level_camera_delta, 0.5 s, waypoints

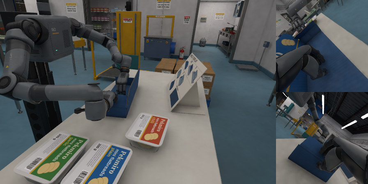R -138 397 705, 8 80 60, 10 -61 79, 30, tips 17 24 124, 26 69 125, 6 72 125, -15 70 121. L -106 458 991, 1 100 1, 13 -1 99, 22, tips 17 -28 123, 25 -66 124, 6 -67 124, -14 -68 121. Base. Camera 476, 1 42 91, 100 -3 0

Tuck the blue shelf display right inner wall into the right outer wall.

R503505507492500501498t500500500i500500501m500497500r500499500 L499510502499500501502t500501501i500499500m500500500r500501501
